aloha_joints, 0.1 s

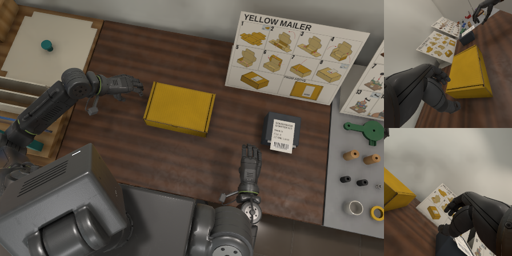R joints -52 8 15 133 -66 11 81, 325 -263 899, 73 6 -68, 68 7 73, 30, tips 12 18 105, 18 60 105, 4 61 105, -10 61 102, -24 63 92. L joints 17 50 -26 121 70 -61 -20, 436 148 937, 9 -16 -98, -49 85 -18, 50, tips 13 -8 104, 18 -70 106, 4 -71 105, -10 -71 102, -23 -73 92. Torso joints 763. Base. Camera 104 -131 1830, 28 6 -96, 20 -98 0
[0.293, 0.869, -0.456, 2.118, 1.225, -1.056, -0.357, 0.62, 0.013, -0.008, 0.104, 0.018, -0.070, 0.106, 0.004, -0.071, 0.105, -0.010, -0.071, 0.102, -0.023, -0.073, 0.092, -0.903, 0.136, 0.256, 2.316, -1.159, 0.186, 1.409, 0.37, 0.012, 0.018, 0.105, 0.018, 0.060, 0.105, 0.004, 0.061, 0.105, -0.010, 0.061, 0.102, -0.024, 0.063, 0.092, 0.763, 0.000, 0.000, 0.000]

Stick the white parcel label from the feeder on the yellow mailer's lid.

[0.374, 0.858, -0.504, 2.121, 1.192, -1.168, -0.305, 0.62, 0.013, -0.008, 0.104, 0.018, -0.071, 0.106, 0.004, -0.071, 0.105, -0.010, -0.071, 0.102, -0.023, -0.073, 0.091, -0.809, -0.030, 0.516, 2.150, -0.920, 0.525, 1.223, 0.37, 0.012, 0.018, 0.104, 0.018, 0.060, 0.105, 0.004, 0.061, 0.105, -0.010, 0.061, 0.102, -0.024, 0.063, 0.092, 0.762, 0.000, 0.000, 0.000]
